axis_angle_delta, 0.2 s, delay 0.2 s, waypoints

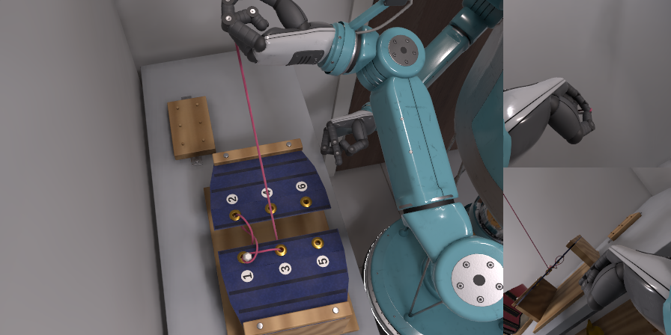R 351 -156 813, 45 89 0, 89 -45 1, 0, tips 21 44 80, 18 47 124, 6 44 74. L 550 -151 1285, 51 -77 39, -83 -55 1, 0, tips 16 -40 106, 20 -48 107, 7 -45 63. Base. Camera 636 326 1674, -11 -51 -85, -97 25 -3

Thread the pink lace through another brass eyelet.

right position: 0.0 0.0 0.0; thumb: 0.1 0.1 0.1; index: 0.0 0.1 0.0; middle: 0.0 0.0 0.0
left position: 2.6 -2.2 3.9; rotation: -0.53 -0.47 -0.71 0.3; gripper: 0.0; thumb: 0.4 -1.5 -0.9; index: 0.3 1.3 -1.1; middle: 0.0 0.0 0.0
base: 0.0 0.0 0.0
